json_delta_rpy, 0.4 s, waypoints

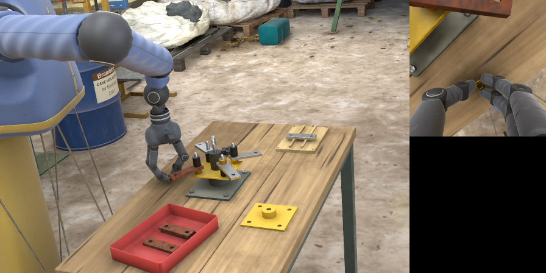R 518 -175 25, 0 0 -100, -87 -49 0, 7, tips 0 -14 175, 15 15 177, -15 15 177. Base. Camera 975 -1810 816, -18 91 -37, 98 15 -12

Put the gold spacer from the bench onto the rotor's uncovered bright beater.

{"arm": {"position": {"x": 14.9, "y": 1.2, "z": 80.4}, "grip": 0.00, "thumb": {"thumb_x": 0.0, "thumb_y": 16.0, "thumb_z": -7.0}, "index": {"index_x": 0.0, "index_y": -14.9, "index_z": -5.6}, "middle": {"middle_x": 0.0, "middle_y": -13.1, "middle_z": -4.9}}}
